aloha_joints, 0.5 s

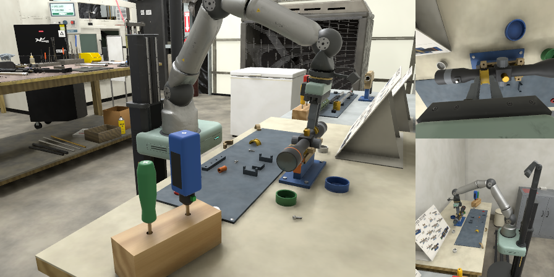R joints 21 32 17 86 -10 69 -2, 577 -95 132, -9 0 -100, 0 -100 0, 21. Torso joints 469. Base. Camera 791 -1048 378, -49 82 -30, 86 51 -2
[0.375, 0.551, 0.296, 1.498, -0.172, 1.209, -0.041, 0.19, 0.469, 0.000, 0.000, 0.000]

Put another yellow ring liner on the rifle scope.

[0.373, 0.564, 0.292, 1.517, -0.173, 1.178, -0.035, 0.00, 0.469, 0.000, 0.000, 0.000]
